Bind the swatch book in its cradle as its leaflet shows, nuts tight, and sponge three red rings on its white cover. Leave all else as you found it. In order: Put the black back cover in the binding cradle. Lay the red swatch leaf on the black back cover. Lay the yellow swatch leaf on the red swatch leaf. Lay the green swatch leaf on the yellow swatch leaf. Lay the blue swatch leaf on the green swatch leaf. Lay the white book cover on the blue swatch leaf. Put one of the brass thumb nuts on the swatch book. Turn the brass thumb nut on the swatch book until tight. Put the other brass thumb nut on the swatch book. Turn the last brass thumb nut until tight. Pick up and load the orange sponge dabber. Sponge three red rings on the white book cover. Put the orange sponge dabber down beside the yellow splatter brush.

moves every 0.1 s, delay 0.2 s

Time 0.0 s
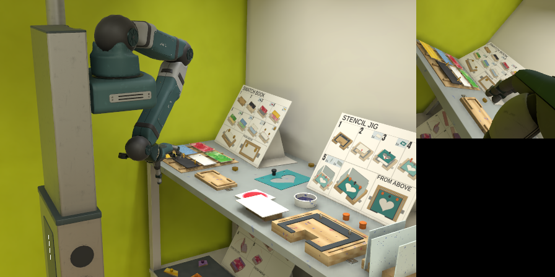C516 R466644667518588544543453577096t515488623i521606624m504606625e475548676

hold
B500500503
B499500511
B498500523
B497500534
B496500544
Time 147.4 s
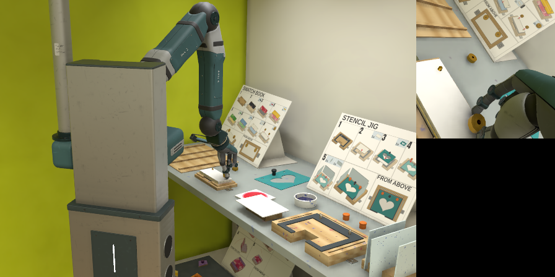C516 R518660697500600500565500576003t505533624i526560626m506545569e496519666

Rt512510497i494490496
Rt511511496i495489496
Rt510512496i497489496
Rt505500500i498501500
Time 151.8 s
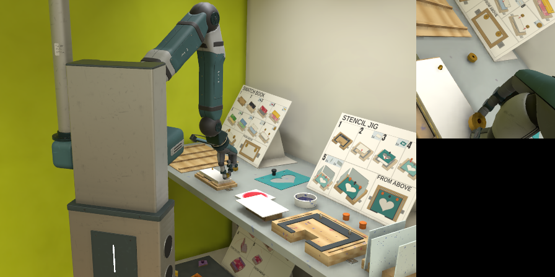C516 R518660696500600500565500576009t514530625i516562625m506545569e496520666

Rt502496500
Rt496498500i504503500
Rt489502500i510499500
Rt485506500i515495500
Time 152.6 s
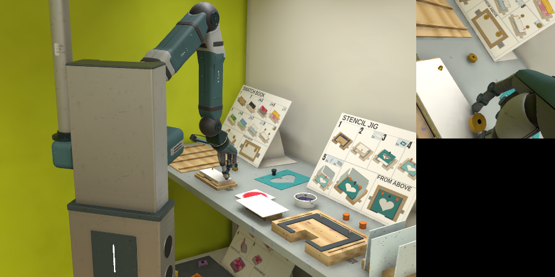C516 R518660697500600500565500576005t500532625i531560625m506545569e496519666

Rt511507500
Rt510506499i495492497
Rt511506499i495492497
Rt511506498i494492496
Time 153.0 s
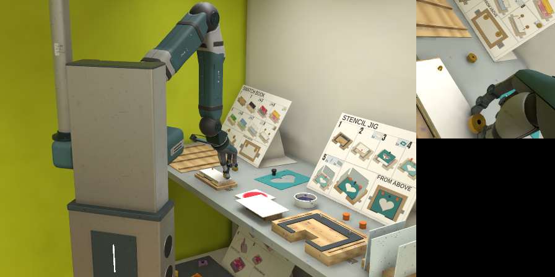C516 R518660697500600500565500576001t503536625i528558626m506545569e496519666

Rt512507498i494492496
Rt512508497i493491496
Rt512509497i494491496
Rt512510497i495490497
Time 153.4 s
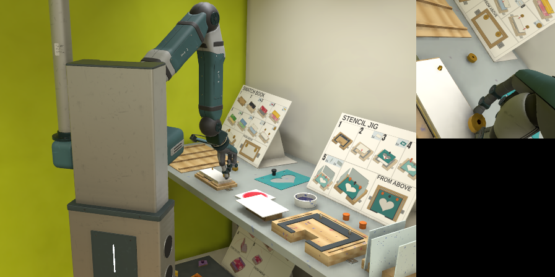C516 R518660697500600500565500576005t507532624i522561625m506545569e496520666

hold
Rt507499500i498502500
Rt505497500i498504500
Rt505496500i499505500
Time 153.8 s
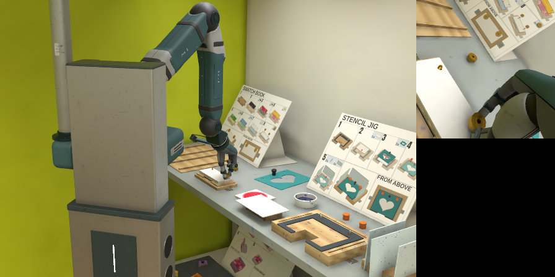C516 R518660696500600500565500576009t512529625i516562625m506545569e496519666

Rt500497500i502504500
Rt492500500i508501500
Rt486504500i513497500
Rt485508500i514493500
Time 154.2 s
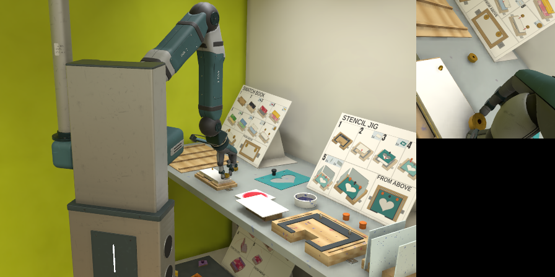C516 R518660697500600500565500576015t514525625i518567625m506545569e496519666

Rt491508499i508492499
Rt500510499i500491498
Rt508512498i495489497
Rt510511499i493488497
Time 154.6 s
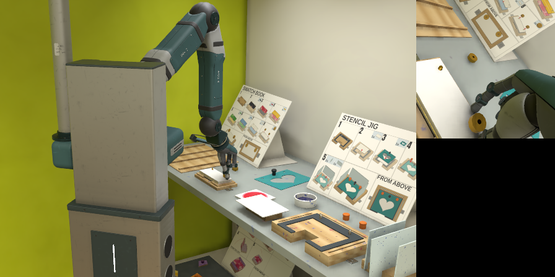C516 R518660697500600500565500576003t500534624i530559625m506545569e496519666

Rt510506500i494491498
Rt510506499i494492497
Rt511506498
Rt511507498i494492496
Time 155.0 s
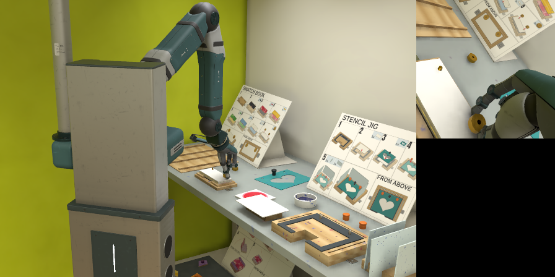C516 R518660697500600500565500576001t503535624i527559626m506545569e496519666

Rt512507497i494492496
Rt513508497i494491496
Ri495491496
Rt512511497i496490497
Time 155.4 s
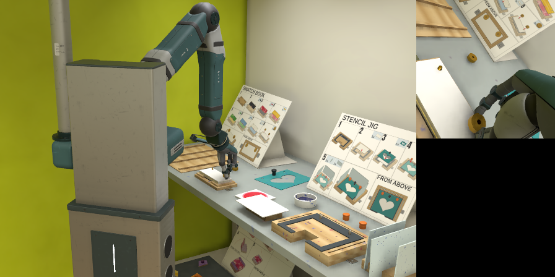C516 R518660697500600500565500576006t507532624i521561625m506545569e496520666

hold
Rt506498500i498503500
Rt505495500i499505500
Rt503495500i501505500
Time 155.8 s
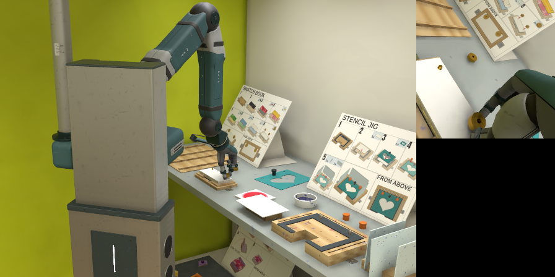C516 R518660696500600500565500576009t513530624i515563625m506545569e496520666

Rt496498500i506503500
Rt488502500i512499500
Rt484507500i514494500
Rt488508500i510492500
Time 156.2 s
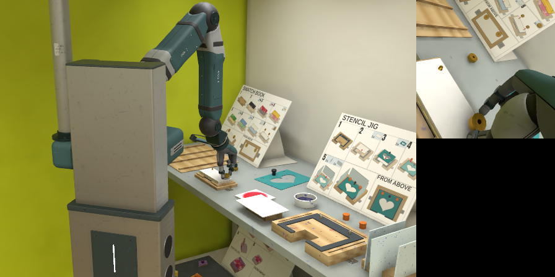C516 R518660697500600500565500576015t511526624i521567625m506545569e496519666

Rt497509499i503491499
Rt505511499i496489498
Rt509512499i493488497
Rt510507500i494491498
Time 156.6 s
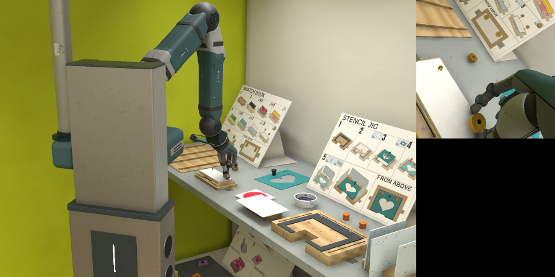C516 R518660697500600500565500576001t502535624i530558625m506545569e496519666

Rt510506499i495492497
Rt511506498i495492496
Rt511507498i494492496
Rt511508498i493492496
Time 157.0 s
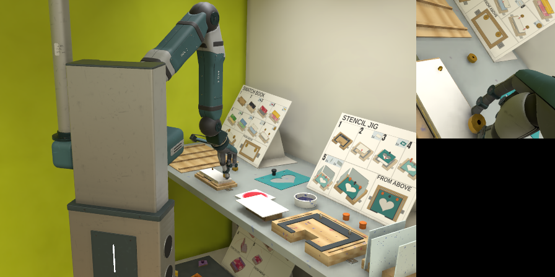C516 R518660697500600500565500576002t505534624i527559626m506545569e496519666

Rt511509497
Rt511510496i494490496
Rt511511496
hold
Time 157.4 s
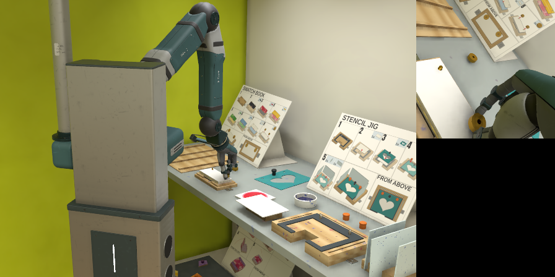C516 R518660696500600500565500576008t510530624i520562625m506545569e496520666

Rt504500500i498502500
Rt503497500i499505500
Rt502496500i498505500
Rt498497500i503503500
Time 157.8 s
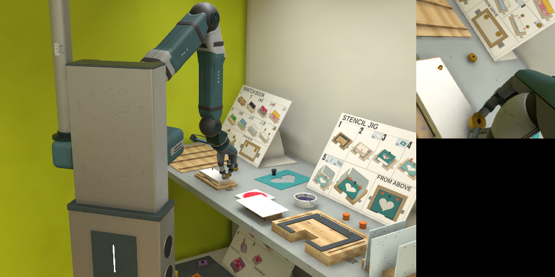C516 R518660696500600500565500576011t515528625i516564625m506545569e496520666

Rt490500500i509500500
Rt485505500i514496500
Rt485508500i513493500
Rt493509499i506492499
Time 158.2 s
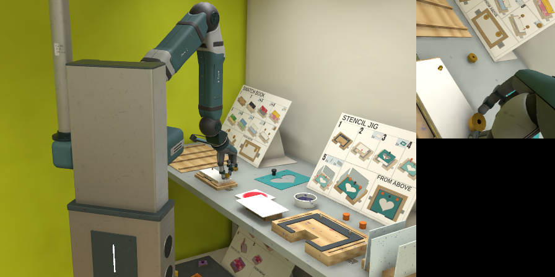C516 R518660697500600500565500576014t508526625i524566625m506545569e496519666

Rt503511499i499490498
Rt509512498i494488497
Rt511508500i494491498
hold
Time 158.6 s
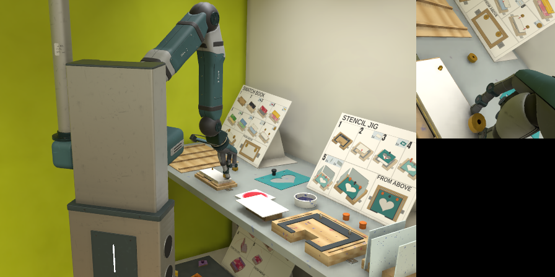C516 R518660697500600500565500576000t502536624i529557625m506545569e496519666

Rt510506499i495492497
Rt510507498i494492496
Rt511507497i494492496
Rt512508497i493492496
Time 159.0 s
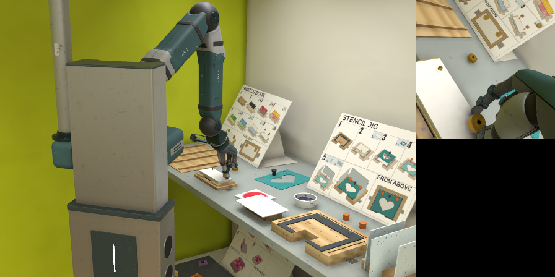C516 R518660697500600500565500576002t504534625i526559625m506545569e496519666

Rt512509497i494491496
Rt512511497i495491497
Ri497490497
Rt507500500i497501500
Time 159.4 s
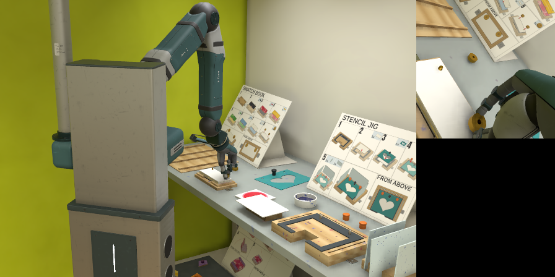C516 R518660697500600500565500576008t510530625i518561625m506545569e496520666

Rt505498500i498503500
Rt504496500i498505500
Rt500497499i501504499
Rt493499499i507502499
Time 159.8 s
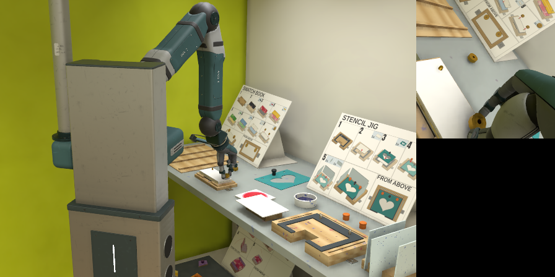C516 R518660697500600500565500576013t516527625i515565625m506545569e496519666

Rt486503500i512498500
Rt485507500i514494500
Rt490508500i509492500
Rt499510499i502491499
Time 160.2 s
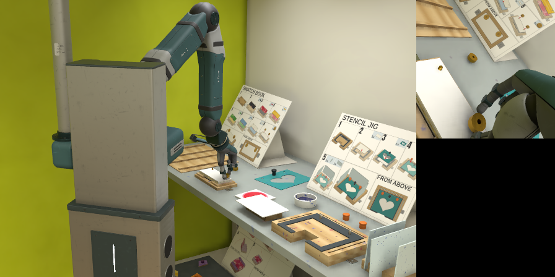C516 R518660697500600500565500576012t504528625i527565625m506545569e496519666

Rt506511499i495489498
Rt509512499i493488497
Rt510507500i495492498
Rt510506499i495492497
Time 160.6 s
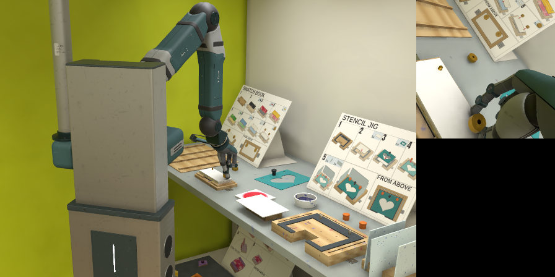C516 R518660697500600500565500576000t503536624i528557625m506545569e496519666

Ri495493497
Rt511507498i494493496
Rt512507497i494492496
Rt513508497i494492496
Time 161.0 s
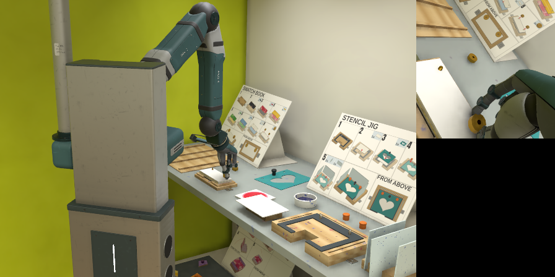C516 R518660697500600500565500576003t504534624i525559625m506545569e496519666

Rt513509497i494491497
Rt513511497i495490497
Ri497490497
Rt506499500i497502500
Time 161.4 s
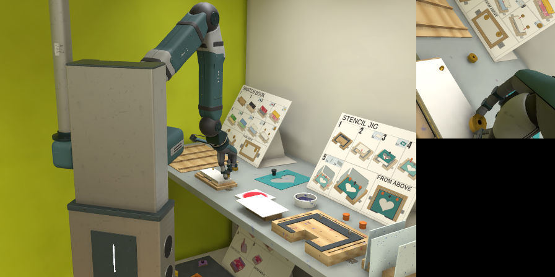C516 R518660697500600500565500576008t510530624i518562625m506545569e496520666

Rt505496500i498505500
Ri499505500
Rt497498500i504503500
Rt489501500i511500500
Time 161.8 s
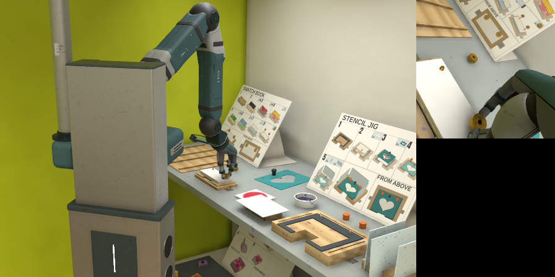C516 R518660697500600500565500576014t516526625i515566625m506545569e496519666

Rt485505500i515495500
Rt487508500i513493500
Rt495509499i505492499
Rt504511499i497490498
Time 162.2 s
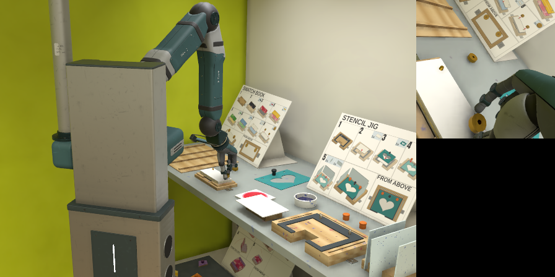C516 R518660697500600500565500576009t502529625i530563626m506545569e496519666

Rt509512498i493488496
Rt510507500i494491498
Rt510506499
Ri495493497
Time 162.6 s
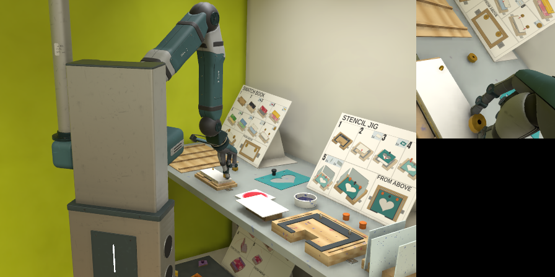C516 R518660696500600500565500576000t503536624i528557625m506545569e496520666

Rt511506498i494493496
Rt512507498i493493496
Rt513507497i493492496
R501500499t514509497i494492496
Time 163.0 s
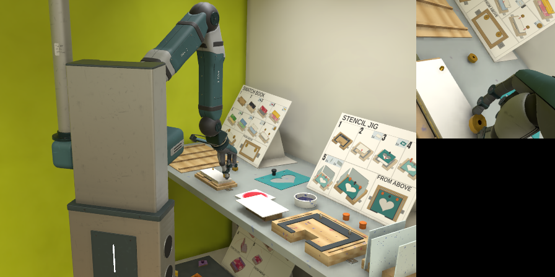C516 R518660697500600500565500576003t504534624i524559625m506545569e496520666

Rt514510497i495491497
Rt514511497
Rt510499500i497502500
Rt508497500i498504500
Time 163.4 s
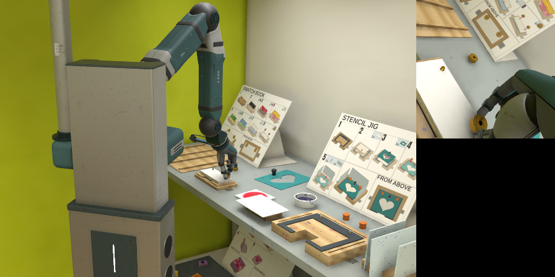C516 R517660697500600500565500576008t509530624i517562625m506545569e496520666

Rt506496500i498506500
Rt501498500i502504500
Rt493500500i508501500
Rt486504500i513496500
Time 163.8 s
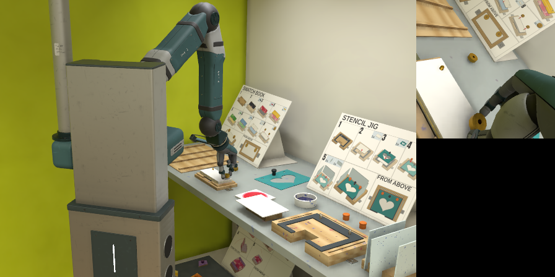C516 R518660696500600500565500576015t516526624i515567625m506545569e496520666

Rt485507500i514493500
Rt491509500i508492500
Rt500510500i500491499
Rt508512499i494488497
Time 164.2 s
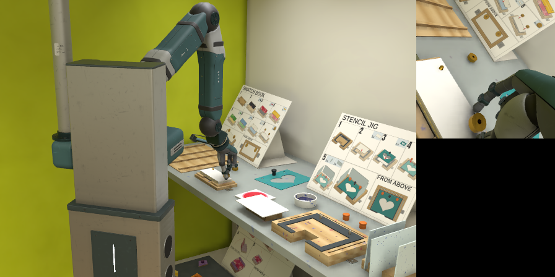C516 R518660696500600500565500576007t500531624i531562625m506545569e496520666

Rt510511498i493488496
Rt510506499i494491497
Rt510506499
Rt511506499i495492497
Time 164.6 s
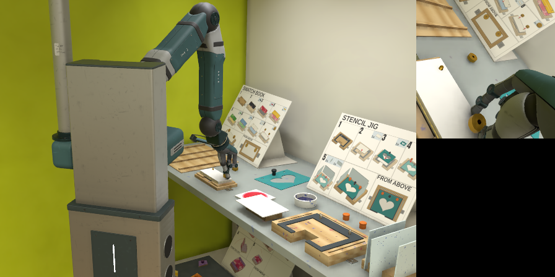C516 R518660697500600500565500576001t503536624i527558625m506545569e496520666

Rt511506498i494492496
Rt513507498i494492496
Rt514507497i494492496
Rt515508498i495492497
Ri496492497
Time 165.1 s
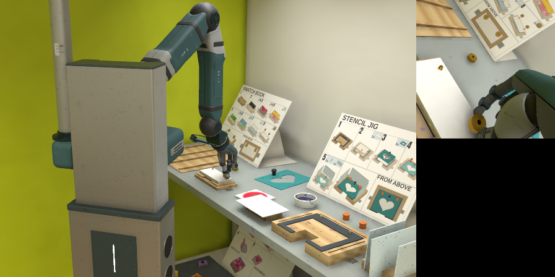C516 R518660697500600500565500576002t504534623i522559625m506545569e496520666

Rt515509498
Rt513505499i499494498
Rt512497501i499502500
Rt511491502i498508501
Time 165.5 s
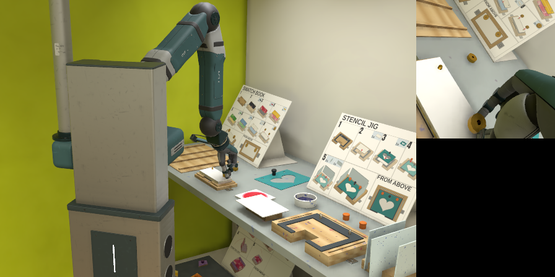C516 R518660696500600500565500576003t506534623i517560625m506545569e496520666

hold
hold
Rt501499500i501502500
hold
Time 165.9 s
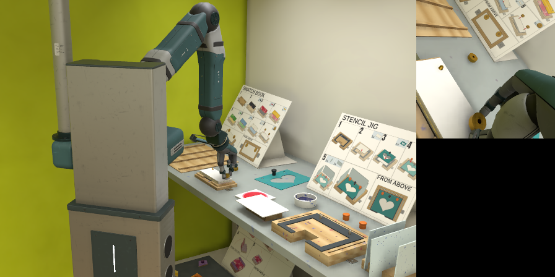C516 R518660697500600500565500576015t516526624i515567625m506545569e496520666

R500500500i499500500
Ri499500500m500500502
Rt499500500
hold
Rt499498500i500502500m500500502
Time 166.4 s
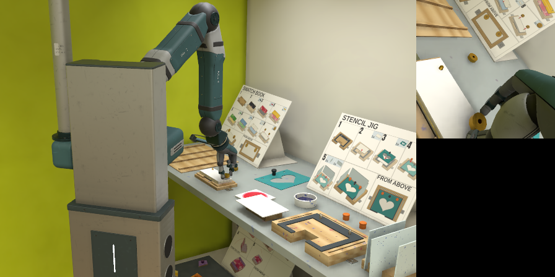C516 R518660696500600500565500576016t516525624i515568625m507545571e496520666

hold
R500501500m500500502
hold
R500501500
R500500500m500499501
hold
hold
Rm500500501
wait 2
Rt500505500i500494500
hold
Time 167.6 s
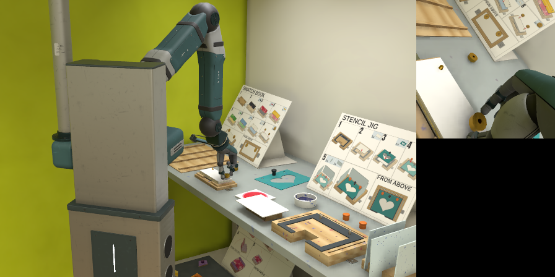C516 R518660696500600500565500576018t515524624i515570625m507544574e497520666

Ri500494500
Rt500504500i501494500
Rt500502500i501494500
R500501500t500503499i501495499
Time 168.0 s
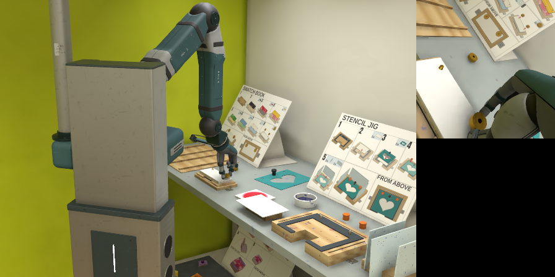C516 R518660696500600500565500576011t515527624i515565626m507544574e497520666

Rt500508498i501492497m500500497
Rt501512497i502488496
Rm500500497
R500501500t501512497i502488496m500500497
Rm500500497
Rm500500497
hold
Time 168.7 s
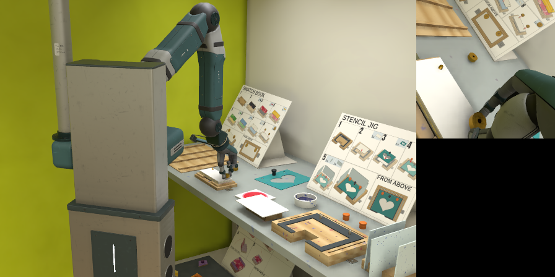C516 R518660696500600500565500576009t515529624i515563625m507544570e497520666

R500502500m500500497
hold
R500501500
Rm500500497
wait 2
